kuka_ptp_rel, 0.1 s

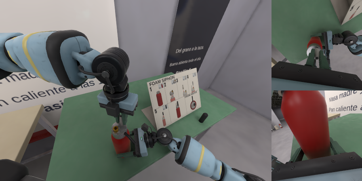R joints 70 20 -72 96 -62 42 -75, 368 129 55, -29 94 -19, 95 30 1, 76. L joints 144 34 -100 121 -68 84 78, 386 111 234, 0 0 -100, -11 -99 0, 15. Torso joints 403. Base. Head 12 37. Camera 200 18 522, 78 17 -60, 21 -98 0

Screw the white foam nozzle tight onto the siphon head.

R: GRIP(64.2)
L: PTP_REL {A1 -1.45, A2 0.04, A3 1.61, A4 -0.09, A5 -0.65, A6 1.19, A7 -11.17}
L: GRIP(9.0)
